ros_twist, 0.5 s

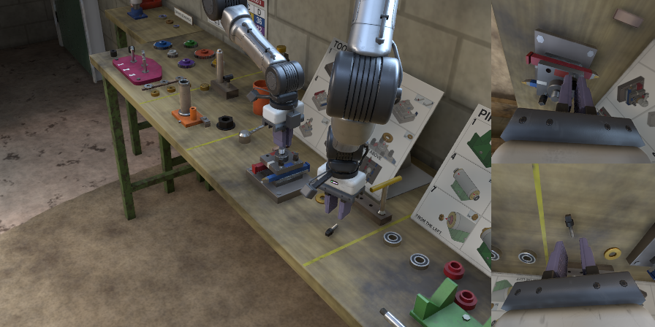R 1 -219 58, 0 0 -100, -25 97 0, 24. L 34 30 105, 0 0 -100, 100 5 0, 9. Base. Camera -717 -904 818, 47 69 -55, 82 -57 -1

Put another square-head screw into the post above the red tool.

right_twist: {linear: {x: 0.000, y: 0.000, z: 0.000}, angular: {x: 0.00, y: 0.00, z: 0.00}}
right_gripper: {position: 0.024}
left_twist: {linear: {x: -0.001, y: 0.000, z: -0.001}, angular: {x: -0.01, y: 0.00, z: -2.06}}
left_gripper: {position: 0.000}
cmd_vel: {linear: {x: 0.000, y: 0.000}, angular: {z: 0.000}}
